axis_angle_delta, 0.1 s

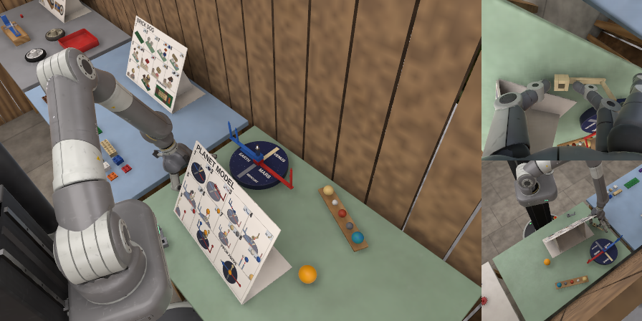R 281 464 788, 21 -13 -97, 74 67 7, 41, tips 0 -33 175, 30 125 157, 0 31 178, -30 124 157. Base. Camera 267 -456 1881, 15 65 -75, 94 -32 -9

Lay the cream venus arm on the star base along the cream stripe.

gripper: 3.2; thumb: 0.0 0.8 0.0; index: 0.0 0.0 0.0; middle: 0.0 -0.8 0.0; ring: 0.0 0.0 0.1
